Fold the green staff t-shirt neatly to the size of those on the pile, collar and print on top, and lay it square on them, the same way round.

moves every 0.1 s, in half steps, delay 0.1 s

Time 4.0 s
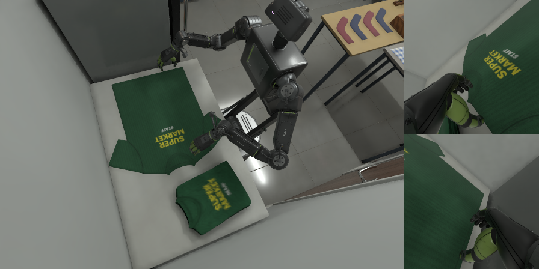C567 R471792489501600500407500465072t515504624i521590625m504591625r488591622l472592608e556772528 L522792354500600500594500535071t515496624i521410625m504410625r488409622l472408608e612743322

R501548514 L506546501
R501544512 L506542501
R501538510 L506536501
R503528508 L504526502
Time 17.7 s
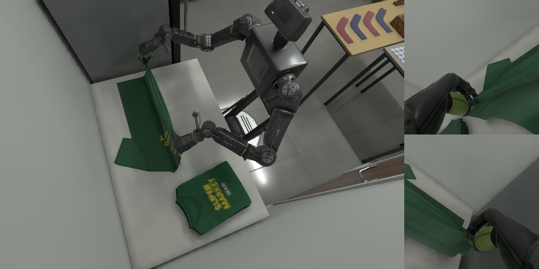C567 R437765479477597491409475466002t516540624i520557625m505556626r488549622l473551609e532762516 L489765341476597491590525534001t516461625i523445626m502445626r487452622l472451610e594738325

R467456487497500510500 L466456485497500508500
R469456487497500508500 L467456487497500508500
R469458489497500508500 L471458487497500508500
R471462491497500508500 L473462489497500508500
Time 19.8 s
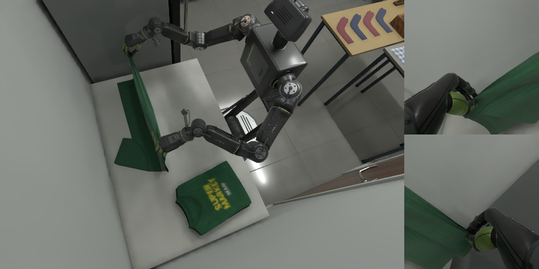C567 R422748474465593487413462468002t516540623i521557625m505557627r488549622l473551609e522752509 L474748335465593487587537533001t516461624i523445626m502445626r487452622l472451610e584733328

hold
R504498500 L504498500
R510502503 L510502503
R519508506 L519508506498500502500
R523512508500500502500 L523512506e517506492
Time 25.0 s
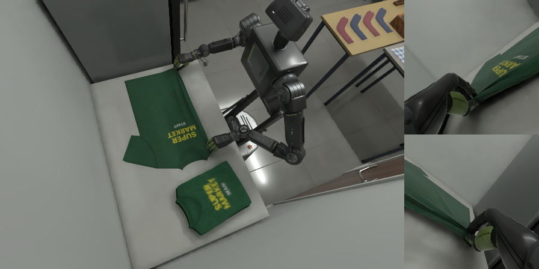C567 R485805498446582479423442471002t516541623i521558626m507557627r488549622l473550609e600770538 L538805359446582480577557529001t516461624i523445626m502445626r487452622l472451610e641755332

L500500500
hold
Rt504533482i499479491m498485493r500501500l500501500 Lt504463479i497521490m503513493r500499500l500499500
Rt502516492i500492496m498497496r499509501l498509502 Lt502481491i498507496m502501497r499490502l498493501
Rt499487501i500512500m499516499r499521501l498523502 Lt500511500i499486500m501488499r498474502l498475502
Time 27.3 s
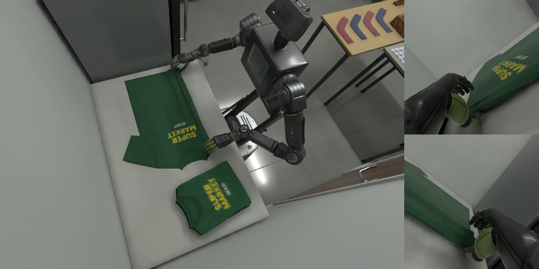C567 R486805498446582479423442471056t515511624i521582626m504583625r488583622l472585610e601770538 L538805359446582480577557529056t515489624i521418626m504417625r488417622l472415610e641755332

R509492505 L508490503
R508488503502500498500t500497500e509502493 L508488503500500496500
R508482503501500494500t501503500e509506489 L508484503501500494500
R508476503503500492500t501505500 L510476503503500492500
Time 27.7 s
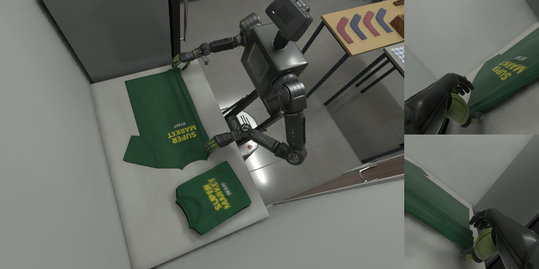C567 R488803499448583481422445471061t514506624i521582626m504583625r488583622l472585610e603770537 L540803360448583480578555529056t515489624i521418626m504417625r488417622l472415610e642753330

R511470505503500490500 L512470503505500489500
R510466503505500487500 L510466503505500487500e492472479
R504462500505500485500 L502462500505500485500
R494458499505500485500 L494458499506500483500
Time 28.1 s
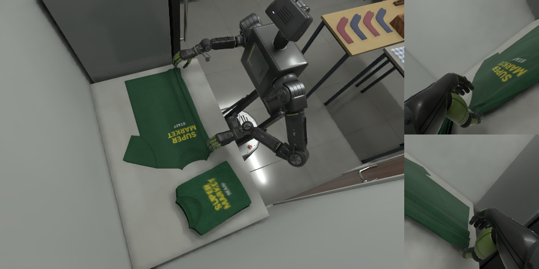C567 R490795499457589483417454469057t515511624i521582626m504583625r488583622l472585610e603771536 L543795360457589484583546532056t515489624i521418626m504417625r488417622l472415610e640748326

R485454495506500483500 L487456495506500483500
R481454494508500481500 L481454494506500483500
R475456493508500481500 L477456492506500481500
R471462489506500483500 L473462489506500483500
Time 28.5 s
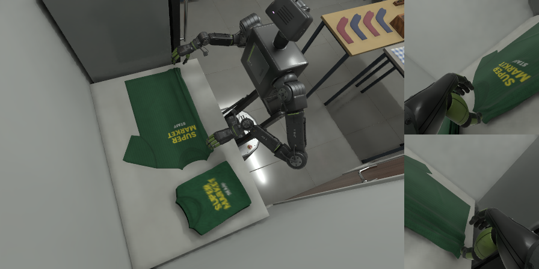C567 R488787499468594488412466467057t515511624i521582626m504583625r488583622l472585610e590772538 L540787360468594488588535534056t515489624i521418626m504417625r488417622l472415610e634744323

R464468486505500485500 L465468488507500485500
R460474486505500487500 L458474484505500487500
R458476484505500489500 L458478484503500490500
R460478486503500490500 L462478486503500490500
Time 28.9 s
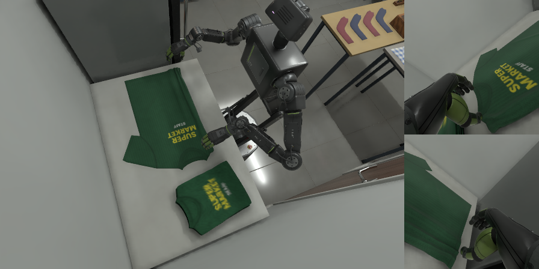C567 R480781496478597492409477466057t515511624i521582626m504583625r488583622l472585610e572770539 L532781357478597492591523535056t515489624i521418626m504417625r488417622l472415610e625744322

R467480487503500492500 L467480489505500489500
R473480489503500492500 L471482489503500492500
R477482490503500494500 L475484491501500494500e470492497
R481486492502498496500 L483486492502500496500e478492498
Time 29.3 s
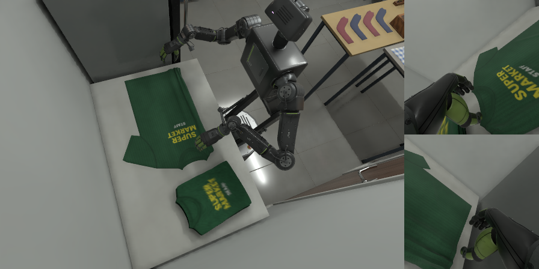C567 R473777493485599494407484466057t515511624i521582626m504583625r488583622l472585610e560768538 L525777354486599494592516535056t515489624i521418626m504417625r488417622l472415610e617743322

L492492497
R500498500500500500500
hold
L504498500
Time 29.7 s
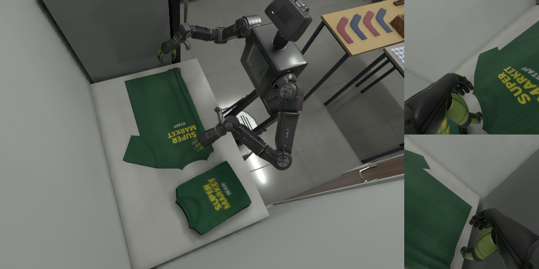C567 R471776492487599495407486465057t515511624i521582626m504583625r488583622l472585610e558767537 L523776353487599495593514535056t515489624i521418626m504417625r488417622l472415610e616743322

hold
hold
R494500497 L494502497
R483504494500500498500 L483506494502500498500
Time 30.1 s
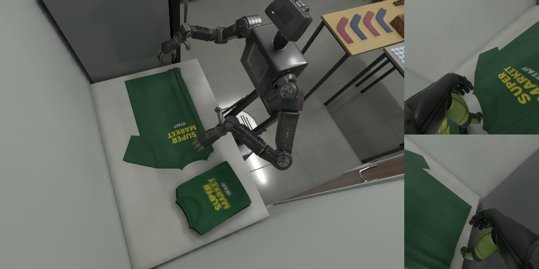C567 R470776492487599495407486465057t515511624i521582626m504583625r488583622l472585610e557767537 L522776353487599495593514535056t515489624i521418626m504417625r488417622l472415610e615743322

R475508491502500498500 L473508491
R471510487502500498500 L469508489500500498500
R468510485500500498500 L467510489500500498500
R466512485500500498500 L463512488502500498500
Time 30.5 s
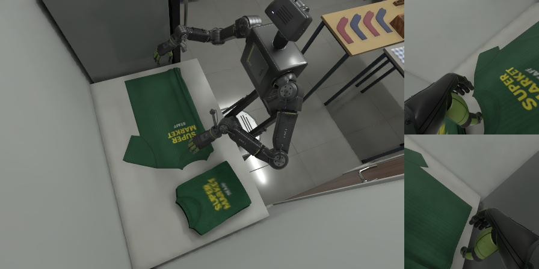C567 R463779489489599496407488465057t515511624i521582626m504583625r488583622l472585610e551766533 L515779351489599496593512535056t515489624i521418626m504417625r488417622l472415610e610745324

R462512486502500498500 L460512486502500498500
R458512484502500498500 L456512484500500498500
R454514483502500498500 L452516483500500498500
R454516481502500496500 L450516483502500498500
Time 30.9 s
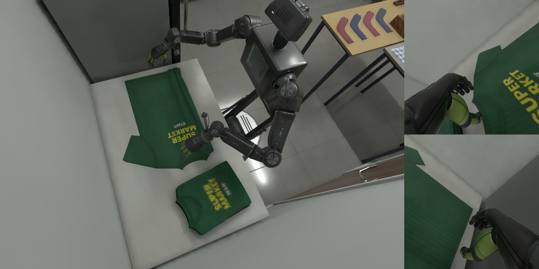C567 R454782486492600497407491465057t515511624i521582626m504583625r488583622l472585610e543765527 L505782347492600497593509535056t515489624i521418626m504417625r488417622l472415610e603747327

R452516481 L450516483502500496500
R452516481502500498500 L450516481
R452518481502500498500 L450516481500500498500
R452516481502502498500 L450518481502500498500e452494519
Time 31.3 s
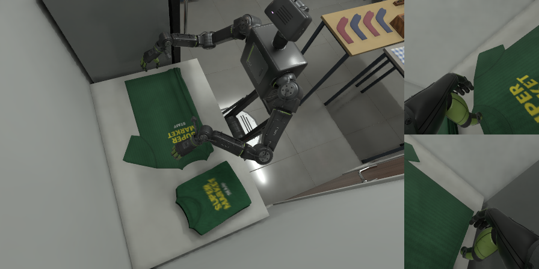C567 R442787481495600498407494465057t515511624i521582626m504583625r488583622l472585610e534762519 L494787343495600498593506535056t515489624i521418626m504417625r488417622l472415610e593747331

R454520481502500498500 L450518483502500498500
R456522482502500498500 L454522483500500498500
R462528486502500498500 L460528486500500498500
R469532487500500498500 L469534487502500498500
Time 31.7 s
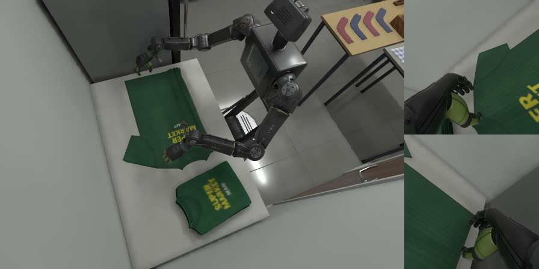C567 R432793477498600499407498464057t515511624i521582626m504583625r488583622l472585610e527758511 L483793339498600499594502535056t515489624i521418626m504417625r488417622l472415610e583747336

R475534489500500498500 L473534489502500498500
R477532488502500498500 L475534491500500498500
R481530494 L481532492
R489530495 L489532495500498500500
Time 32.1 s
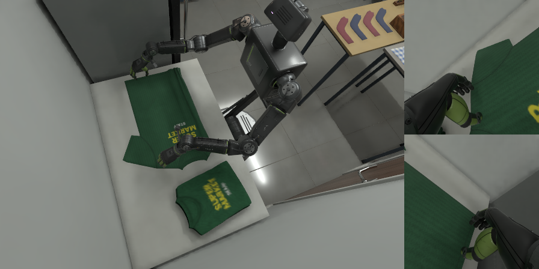C567 R426801475500600500407500464057t515511624i521582626m504583625r488583622l472585610e522754504 L477802337500600500594500535056t515489624i521418626m504417625r488417622l472415610e577747341

R498530498 L498530498
R502524500 L502526500
R502514500 L502516500
R504504500
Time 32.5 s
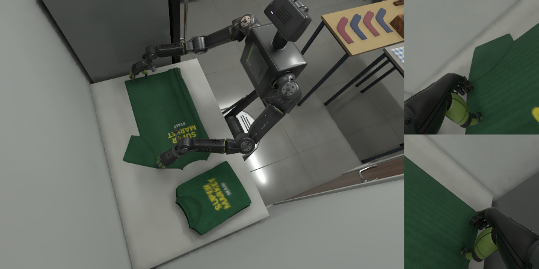C567 R425806475500600500407500465057t515511624i521582626m504583625r488583622l472585610e522754502 L476807337500600500593500536056t515489624i521418626m504417625r488417622l472415610e576749344

hold
hold
L504498500
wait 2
R504496502 L506496501
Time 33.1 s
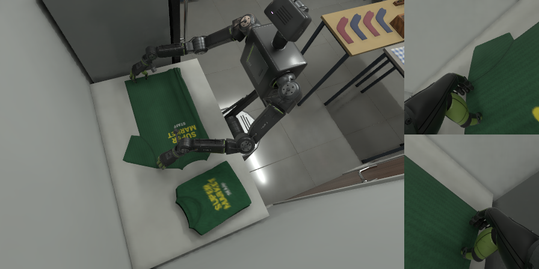C567 R426807475500600500406500465057t515511624i521582626m504583625r488583622l472585610e522754502 L476807337500600500593500536056t515489624i521418626m504417625r488417622l472415610e576749344

hold
R504496500 L504498500
hold
hold
R504500500 L500500500
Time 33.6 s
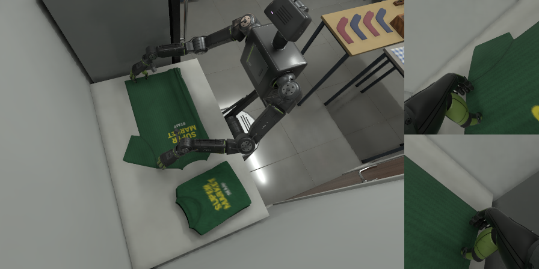C567 R426806475500600500406500465057t515511624i521582626m504583625r488583622l472585610e522754503 L477807337500600500593500536056t515489624i521418626m504417625r488417622l472415610e576749343

R504504500 L500506500
R504508502 L500508500
R504510502 L502510500
R504510500 L500508500
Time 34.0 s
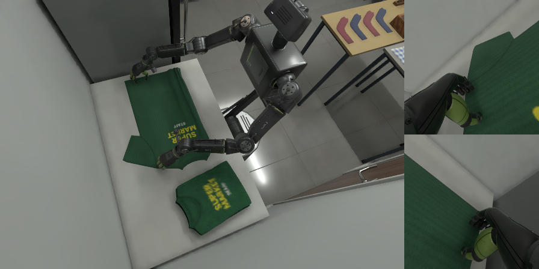C567 R426809475500600500406500465057t515511624i521582626m504583625r488583622l472585610e522754502 L476809336500600500593500536056t515489624i521418626m504417625r488417622l472415610e576749345

R504506500 L500506500
L502502500
R504504500
Rt500501500m500500501 Lt500499500
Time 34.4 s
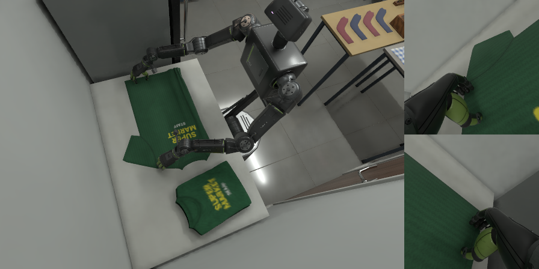C567 R426809475499600500406499465056t515511624i521582626m504582625r488583622l472585610e522754502 L476810336500600500593500536056t515489624i521418626m504418625r488417622l472415610e575749345

L502502500m499500500
Ri500501499
hold
L502504500i500499500
Ri500501500 L502506500t500499501
hold
Rt500502500i500500501
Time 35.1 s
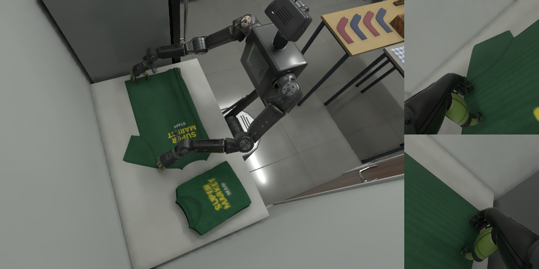C567 R426809475499600500406499465056t515511624i521583625m504582625r488583622l472585610e522754502 L476810336500600500593500536056t515489625i521418625m504418625r488417622l472415610e575749346

L504506500i500498500
Lm500499501
hold
Rt500506500i500495500m500495500r500495500l500496500 Lt500496499i500504500m500505500r500505500l500504500
R508504501t500505500 L506506501i500505500
R510506503t500505500i500495500m500495500r500495500l500497500 L510506501i500505500m500505500r500505500l500503500
R510506503t500504500i500495500m500495500r500495500l500497500 L512506503t500495500i500505500m500505500r500505500l500503500
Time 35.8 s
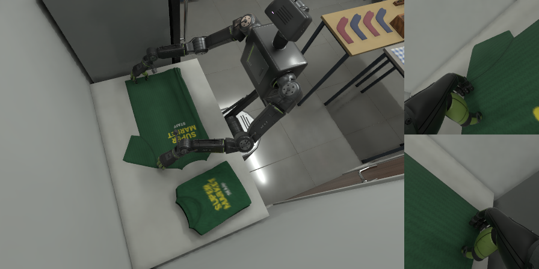C567 R426809475499600500407499465049t515515624i521579626m504579625r488578622l472581610e523755502 L476810337499600500593501536050t515486624i521421625m504422625r488422622l472419610e575750345

R512506503t500504500i500494500m500495500r500495500l500497500 L512506503t500495500i500505500m500505500r500505500l500504500
R513506505t500504500i500494500m500495500r500495500l500497500 L512506503i500505500m500505500r500506500
R511506505t501504500i500494500m500495500r500495500l500497500 L510506503t500496500i500505500m500505500r500506500l500504500
R511506505t501504500i500494500m500495500r500495500l500497500 L510506501t500496500i500505500m500505500r500506500l500504500
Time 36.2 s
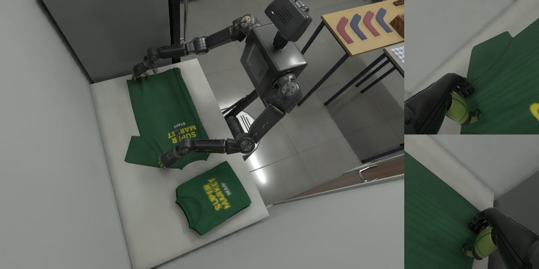C567 R427809475499600499407499465039t514519624i521573626m504573625r488572622l472577610e524756503 L477810337499600500593501536040t514481624i521426625m504427625r488429622l472424610e577750344

R513506505t501504500i500493500m500495500r500495500l500496500 L512506501i500505500m500505500r500506500l500504500
R513506505t500504500i500493499m500495500r500495500l500496500 L512506503t501496500i500506500m500505500r500506500l500504500
R512506503t500504500i500492499m500495500r500495500l500496500 L512506503t500496500i500506500m500505500r500506500l501505500
R512506503t500504500m500495500r500495500l500496500 L512506503i500506500m500505500r500506500l501505500
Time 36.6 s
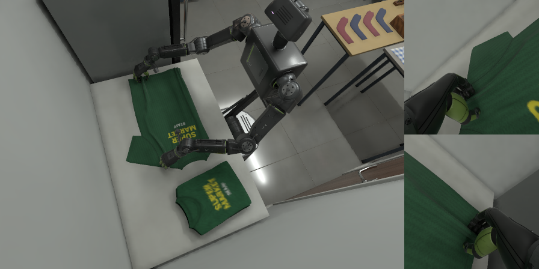C567 R429809476499600499406499465028t515524624i521567626m504568625r488566622l472573610e525757505 L479810338499600500593501536031t515477624i521430626m504432625r488436622l472428610e578751343

R510506503t500504500i500495500m500495500r500495500l500495500 L512506503t500497501i500506500m500505500r500506500l500505500
R510506503t501504500i500495500m500495500r500495500l500495500 L512506501t500497501i500507500m500505500r500506500l500505500
R513506505t500504500i500495500m500495500r500495500l500494500 L510508501t500496501i500507500m500506500r500506500l500506500
R513506505t500504500i500494500m500495500r500495500l500494500 L510508503t500495500i500507500m500506500r500506499l500506500
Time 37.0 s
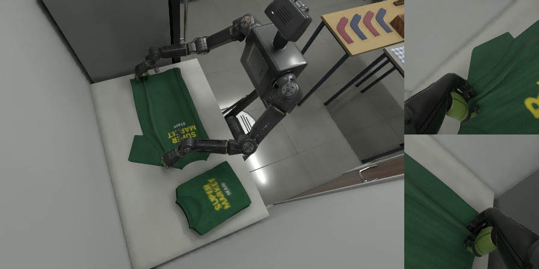C567 R430809476499600499406499465017t515529624i521561626m504561625r488559622l472566610e526758506 L480810338499600500593501536019t515472625i521437626m504439626r488444622l472436610e579751343

R510506503t500504500i500494500m500495500r500495500l500494500 L512508503t500493499i500508499m500506499r500506499l500506500
R510506503t500504500i500493499m500495500r500495500l501494500 L512508503t500493499i500508499m500506499r500505500l500506500
R511506505t500504500i500492499m500495500r500495500l501494500 L512508501t500494500i500508499m500505500r500505500l500506500
Rt501504500i500493499m500495500r500495500l500494500 Lt500495500i500507499m500505500l500506499
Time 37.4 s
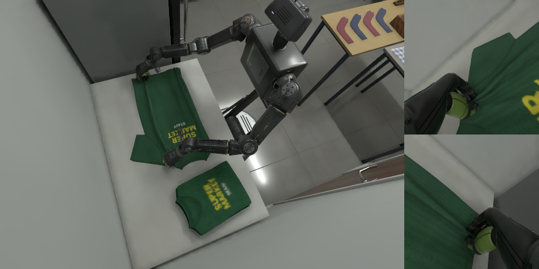C567 R431809477499600499406499465007t514533624i521555626m504556625r488553622l472559610e527759507 L481810339499600500593501536008t515467625i521443626m504445625r488450622l472443610e581752342

Rt501505500i500494499m500495500r500495500l500494499 Lt500494500i500502499m500506500l500506499
R506506501t500505500i500494499m500494500r500496500l500494499 Lt500497499m500506499l501505500
Rt500507500m500494500l500495500 Lt500493498i500505499m501503499
Rt501515496i498491497m500495498 Lt502477491i499514495m501506496
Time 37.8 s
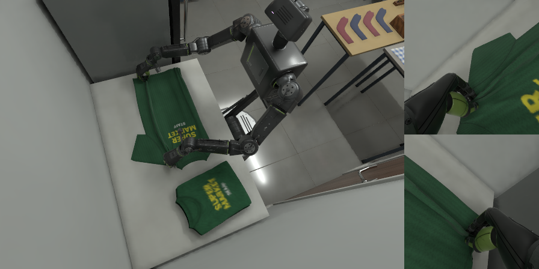C567 R431809477499600499406499465002t515535625i522552626m504552627r488548622l472551609e527759507 L481810339499600500593501536005t515466625i521445626m503448626r488452622l472450609e581752342

Rt503531487i497483493m501490495 L506508499500500498500t504463483i498521491m501510494
Rt506544476i496475487m502486492 Lt506457477i498524488m501512493
Rt506544476m502485492
hold
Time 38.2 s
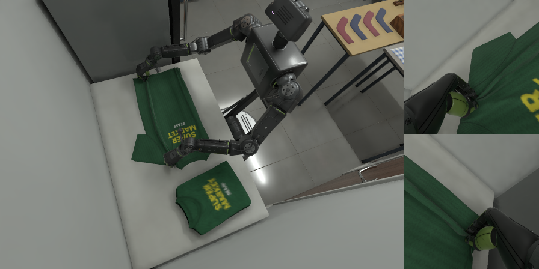C567 R432809477499600499406499465000t515537625i522550626m502551626r488547622l472549609e527759507 L482810339499600500593501535001t515464625i521447626m504447626r488452622l473451609e581752342

Lm501513493
hold
R504508502
hold
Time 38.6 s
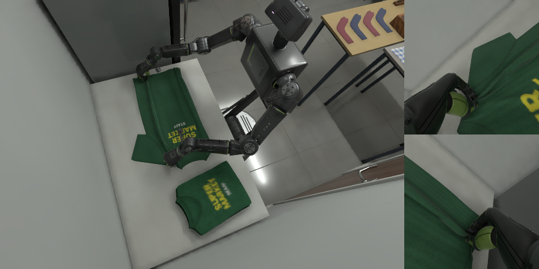C567 R431809477499600500406499465000t515537625i522550626m503551627r488547622l472549609e527759507 L482810339499600500593501535001t516464625i521447626m509447626r488452622l473451609e581752342

R506504501 L506502499
R506494503 L506494501
R508484503t506543476 L508484501
R511474505 L512472501e507488485
